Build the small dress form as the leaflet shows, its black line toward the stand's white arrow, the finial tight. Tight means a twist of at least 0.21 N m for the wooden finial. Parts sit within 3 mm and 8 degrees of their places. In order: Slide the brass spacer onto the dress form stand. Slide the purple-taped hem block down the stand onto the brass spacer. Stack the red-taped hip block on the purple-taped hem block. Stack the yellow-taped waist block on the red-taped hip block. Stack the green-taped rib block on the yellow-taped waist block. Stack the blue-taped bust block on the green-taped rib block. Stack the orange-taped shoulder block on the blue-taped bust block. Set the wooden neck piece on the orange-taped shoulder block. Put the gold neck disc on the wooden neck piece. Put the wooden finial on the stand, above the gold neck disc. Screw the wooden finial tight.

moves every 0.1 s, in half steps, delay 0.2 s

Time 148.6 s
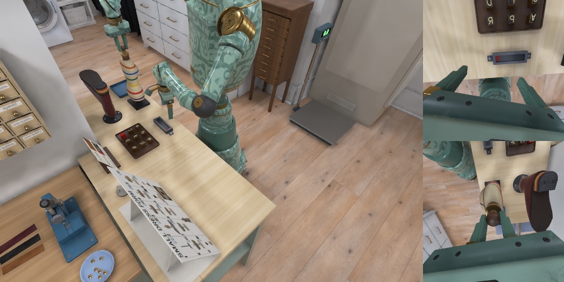C547 R384645543500600499419499442028e405567609 L443694480495600498459500591110e492642425

hold
hold
R502504501500500500515
hold
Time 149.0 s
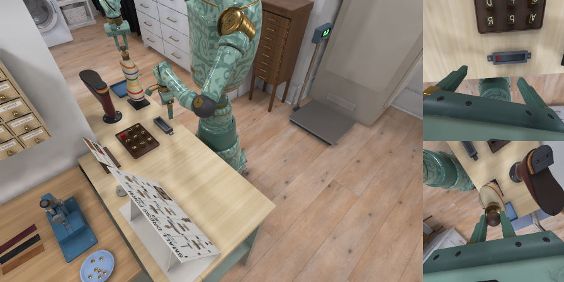C547 R384645543500600499409499459028e406566609 L443694480495600498459500591110e492642425

hold
hold
R502498501500476500500
R502498501500430500500
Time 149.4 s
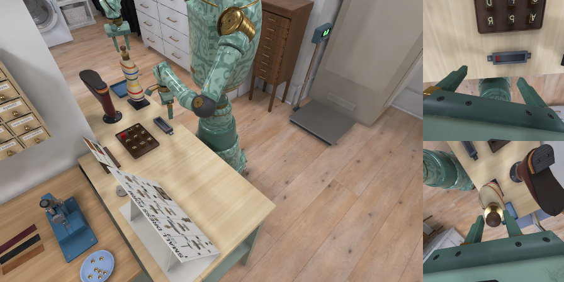C547 R384646543500600499409499458043e406566609 L442694480495600498459500591110e492642425

R500498500500394500500
R500500500500384500500
R500500500500382500500
R500500500500382500500
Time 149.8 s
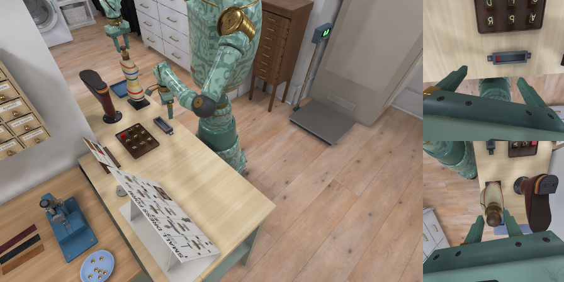C547 R384645543500600499453499412043e405571611 L442694480495600497459500591110e492642425

R500500500500382500500
R503500500500382500500
R502500501500382500500
R500498500500382500500
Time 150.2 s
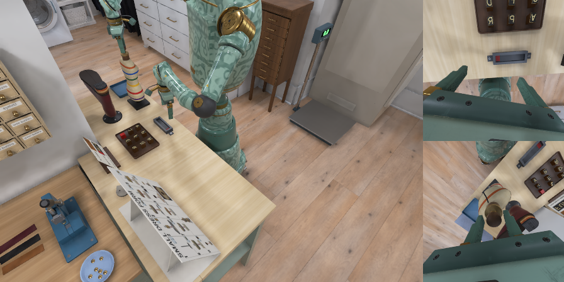C547 R384645543500600499537499407043e404578612 L442694480495600498459500591110e492642425

R500498500500382500500
R500500500499382502500
R500500500499382502500
R502500501500382500500
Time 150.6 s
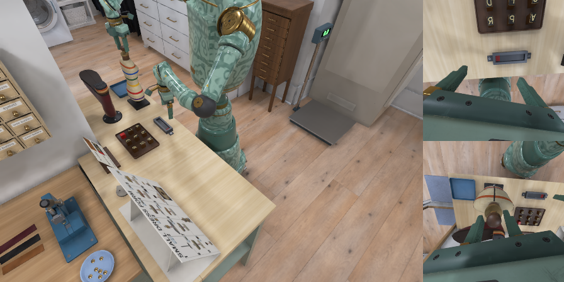C547 R384645543500600499591499458043e403582613 L442694480495600498459500591110e492642425

R503500500500382500500
R501500498500382500500e498518499
R500500500499382502500
R502500501499384502500
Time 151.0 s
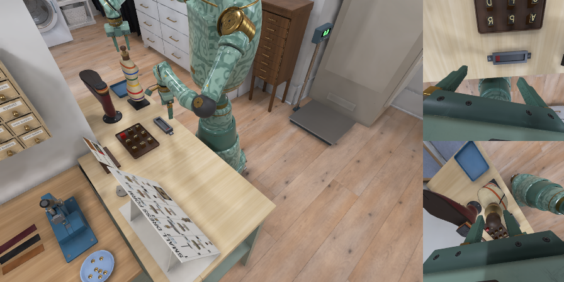C547 R384645543501600499586500551043e403589614 L442694480495600498459500591110e492642425

R502498501502384501500
R500498500502382501500
R501500498500382500500
R502500501500382500500
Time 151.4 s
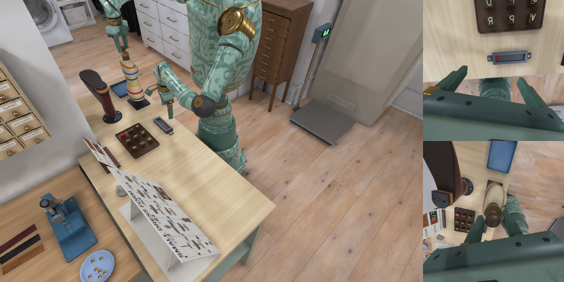C547 R384645544500600500517500599043e403594613 L442694480495600497459500591110e492642425

R502500501500408500460
R500500500500454500460
R500500500500488500471
hold
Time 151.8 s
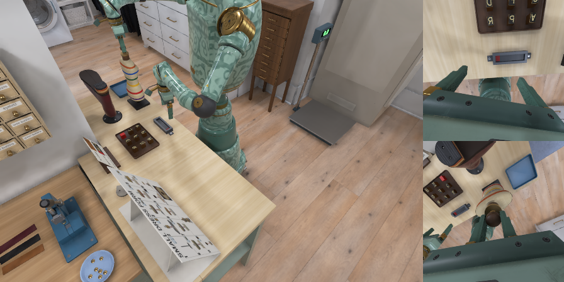C547 R384645543500600500455500589028e403598613 L443694480495600498459500591110e492642425

R499500502500528500500
R499500502500572500500
R499500502500606500500
R499500502500618500500
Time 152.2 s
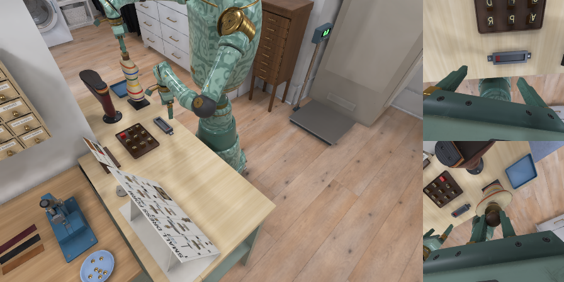C547 R384645543500600500477500597028e403596613 L443694480494600497459500591110e492642425

R499500502500620500500
R499500502500620500500
R500500503500620500500
R500500503500620500500
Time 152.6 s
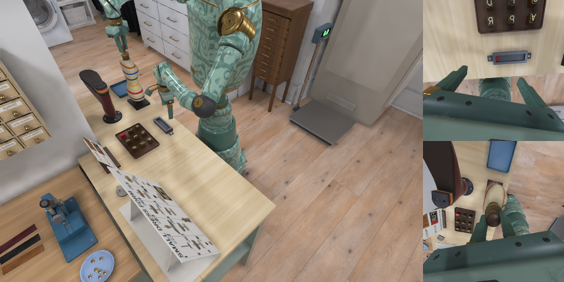C547 R384645543500600499558500582028e403591613 L443694480495600498459500591110e492642425

R500500503500622500500
R500500503500620500500
R500500503500620500500
R500500503500620500500
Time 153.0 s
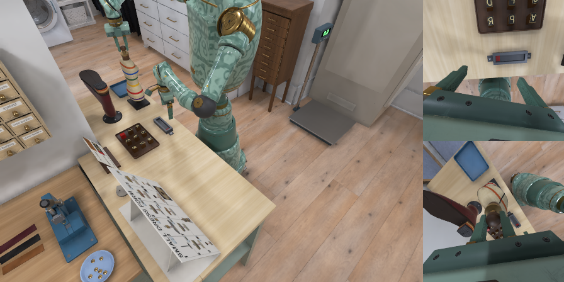C547 R384645543500600499600500509028e403586613 L442694480495600498459500591110e492642425

R500500503501620498500
R502500504501620498500
R502500504501620498500
R502500504501620498500
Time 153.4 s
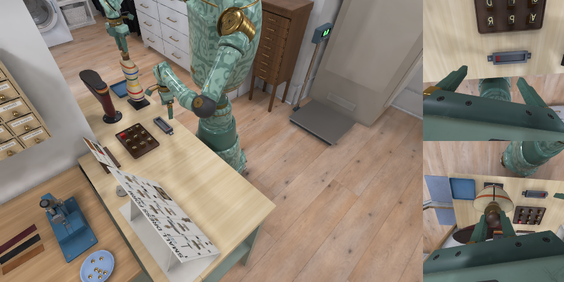C547 R384645543500600499571499430028e403580613 L443694480495600498459500591110e492642425

R503500502500620500500
R503500502500620500500
R503500502500620500500
R502500501500620500500
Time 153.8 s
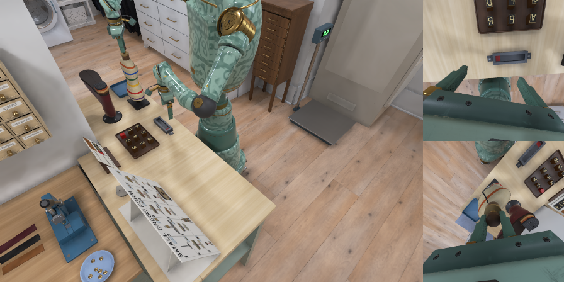C547 R384645543500600499493499400028e404575611 L442694480495600497459500591110e491642425

R502500501500620500500
R502500501500620500500
R502500501500594500500
R502500501500546500500
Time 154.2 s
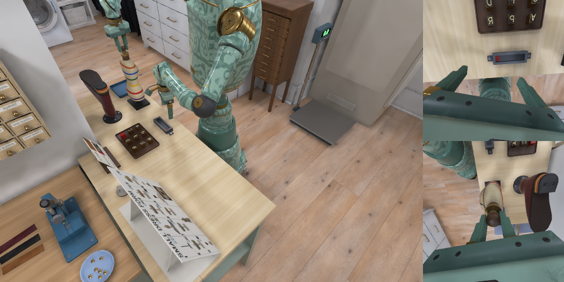C547 R384645543500600499419499441028e405568609 L443694480495600497459500591110e491642425

R502500501500512500500
hold
hold
R502500501500500500515
hold
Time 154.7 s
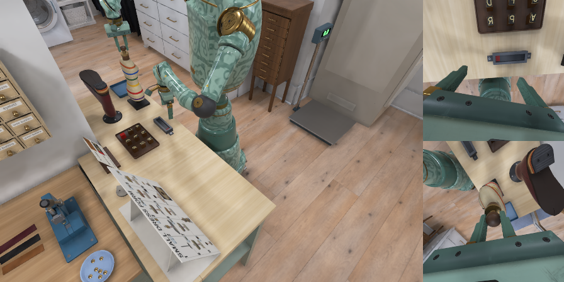C547 R384645543500600499409499459028e405567609 L442694480495600498459500591110e492642425

hold
hold
R501498498500474500500
R501498498500428500500
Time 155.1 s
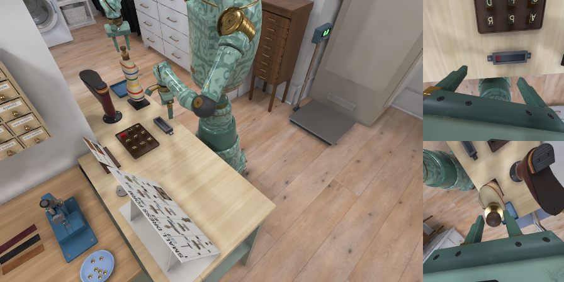C547 R384646543500600499409499459043e405567609 L442694480495600497459500591110e492642425

R500500500500394500500
R500500503500382500500
R500500500500382500500
R500500500500382500500
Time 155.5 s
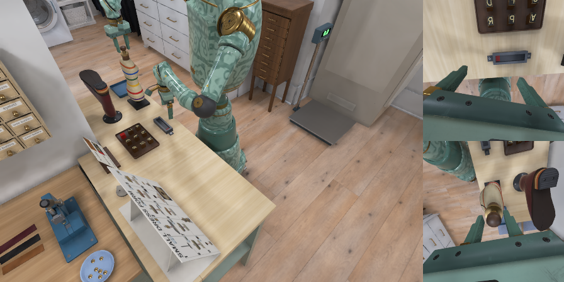C547 R384646543500600499444499417043e404572611 L442694480495600498459500591110e492642425

R500500500500382500500
R502498501500382500500
R502500501500384500500
R502500501500382500500e498520503
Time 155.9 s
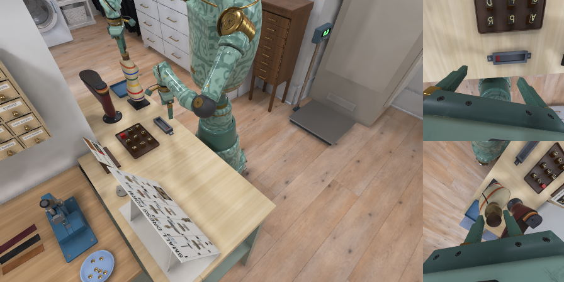C547 R384646543500600499527499404043e404578612 L442694480495600498459500591110e492642425

R500500500500382500500
R501498498500382500500
R502500501500382500500
R500500500499382502500
